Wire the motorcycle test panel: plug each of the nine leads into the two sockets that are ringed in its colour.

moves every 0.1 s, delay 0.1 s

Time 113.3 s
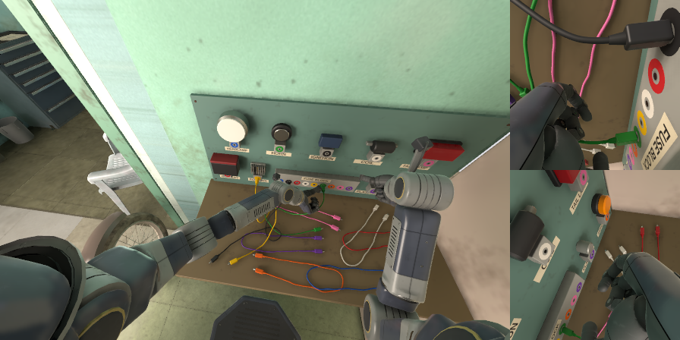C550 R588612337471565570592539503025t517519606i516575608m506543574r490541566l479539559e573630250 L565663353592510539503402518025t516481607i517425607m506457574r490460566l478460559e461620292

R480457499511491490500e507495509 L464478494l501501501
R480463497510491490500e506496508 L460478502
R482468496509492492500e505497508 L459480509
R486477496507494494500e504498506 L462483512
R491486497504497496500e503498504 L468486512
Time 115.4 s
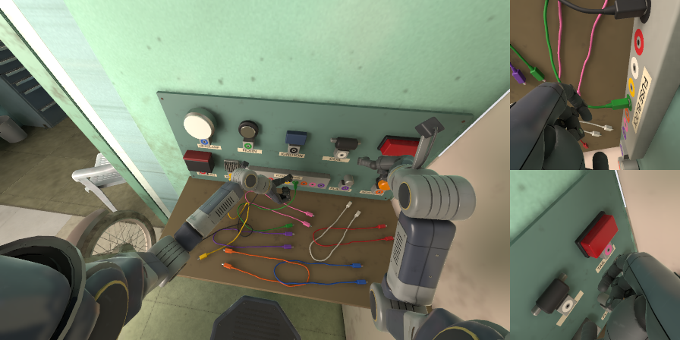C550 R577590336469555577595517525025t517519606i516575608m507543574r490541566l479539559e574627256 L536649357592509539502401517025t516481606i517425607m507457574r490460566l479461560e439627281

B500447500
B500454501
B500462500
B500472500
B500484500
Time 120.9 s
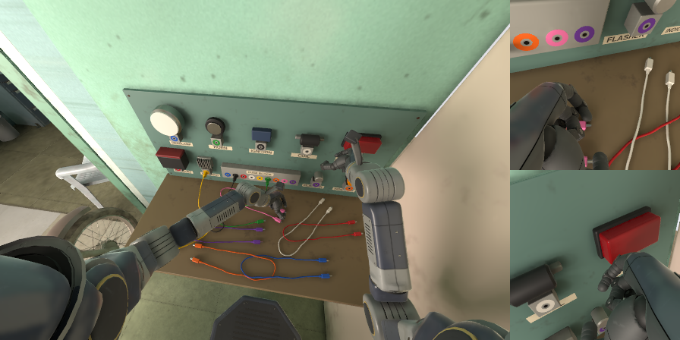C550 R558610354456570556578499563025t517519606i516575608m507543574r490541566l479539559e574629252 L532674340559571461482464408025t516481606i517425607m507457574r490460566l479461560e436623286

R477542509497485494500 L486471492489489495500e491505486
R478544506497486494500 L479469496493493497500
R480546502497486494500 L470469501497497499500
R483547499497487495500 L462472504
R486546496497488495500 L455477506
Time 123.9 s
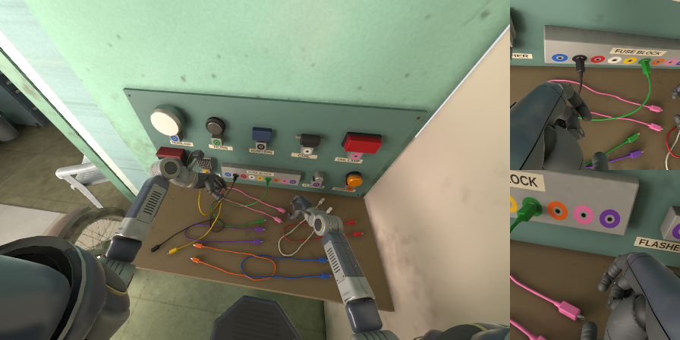C550 R538681347452586517529497596025t517519606i516575608m507543574r490541566l479539559e565634235 L472649345569561461493452413025t516481606i517425607m507457574r490460566l479461560e415623268

Re519496504
Re522495505
Re524494507
Re518494506
hold
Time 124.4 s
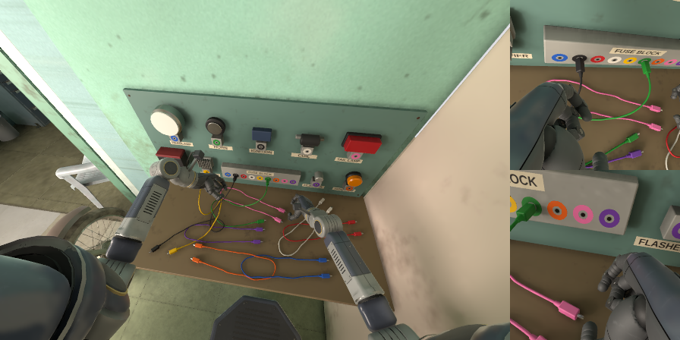C550 R538681347452586517529497596025t517519606i516575608m507543574r490541566l479539559e575631237 L472649345569561461493452413025t516481606i517425607m507457574r490460566l479461560e415623268

hold
R499500499i500499500
R494502500500503500500t500504500i500495500 L500499499
R489506502500506500500
R484510503500509500500i500495500
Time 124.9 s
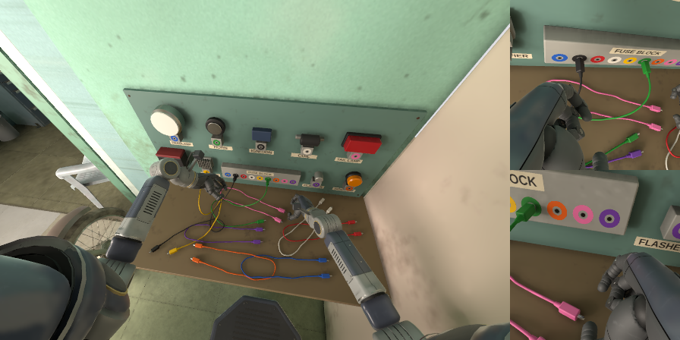C550 R537682348452586518531497595023t517520606i516573608m507543574r490541566l479539559e575631238 L472649345569561461493452413025t516481606i517425607m507457574r490460566l479461560e415623268

R481512503500510500500i500495500
R485513501500507500500t501502500i501495500
R493512500t501503500i501495500
R498509500501501500500t501504500i501495500
R500509499500501500500t499504500i500495500
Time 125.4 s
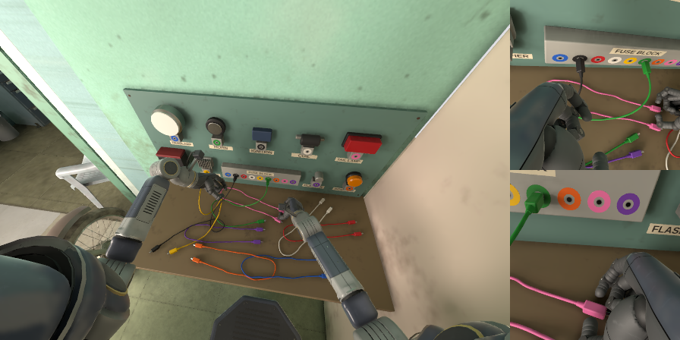C550 R530688350454586524542497591015t518524606i518565608m507543574r490541566l479539559e568633240 L472649345569561461493452413025t516481606i517425607m507457574r490460566l479461560e415623268

R500509498t498504500i500495500
Rt497503500i500495500
Rt499503500i501495500
Rt500504500i501495500
Rt500504501i501495500
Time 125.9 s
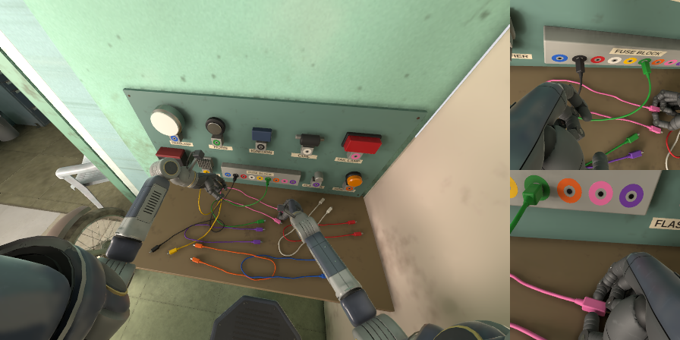C550 R529690350454586524543498590006t518530606i518558608m507543574r490541566l479539559e568633240 L472649345569561461493452413025t516481606i517425607m507457574r490460566l479461560e415623268

Rt500504498i501495497
Rt501516492i503485489m500500498r500500498l500501498
Rt503526483i506477480m500500497r500500497l500500497
Rt503526483i506476479m500500497l501500497
Rt503528480i507474476m500500497r500500497l501500497
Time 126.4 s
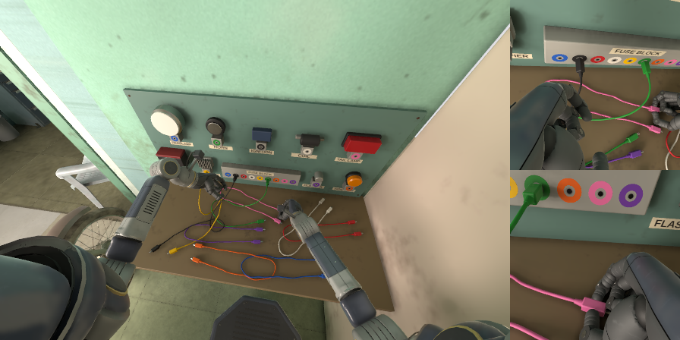C550 R529690350454586524543497590002t519533606i519556608m507543572r490541564l479539558e567633240 L472649345569561461493452413025t516481606i517425607m507457574r490460566l479461560e415623268

Rm500500497r500500497
Rt502527479m500500497l500500498
Rm500500497r500500497l500500498
R501498499
R500496499m500500497r500501497l500501498
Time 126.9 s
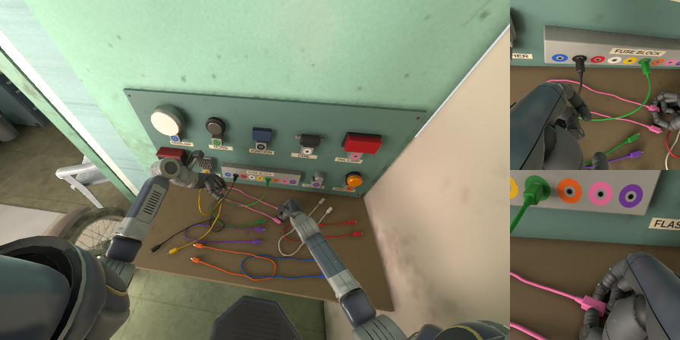C550 R529690350455586524543497590001t519534607i518557609m507543568r490540560l479539554e567633240 L472649345569561461493452413025t516481606i517425607m507457574r490460566l479461560e415623268

R498489499501499500500t502525481i507473477m500500497l500501498
R495483499501497500500t501521485i506476481m500500497r500501497l500501498
R487477497502493500500t500517488i505479485m500500497l500501498
R479474494503489500500t499513491i504483488m500500497r499501498l500501498e507499501
R469474489504485500500t499511492i504485489m500501498l500501499e509498502
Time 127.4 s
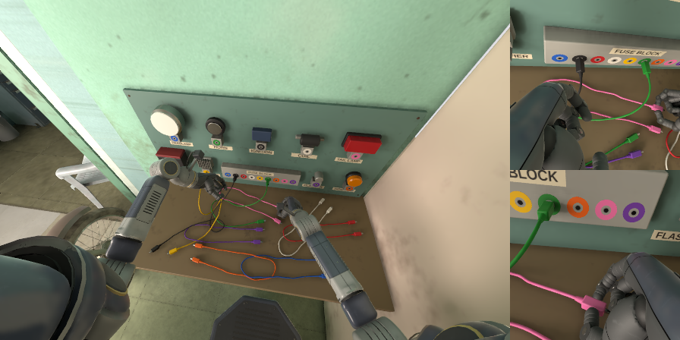C550 R526683349454585523538496592001t519534607i518557609m507544563r491541556l479541551e567633239 L472649345569561461493452413025t516481606i517425607m507457574r490460566l479461560e415623268

R463476485504481499500m500502499r499502499l500501500e511498504
R460481478503479499500e511497503
R462485471502478499500t500513492i504484489m500501501r500501500e514496503
R466490464501478499500t500516489i505481486e518495502
R469494459500479499500t500519487i505479484e521494503
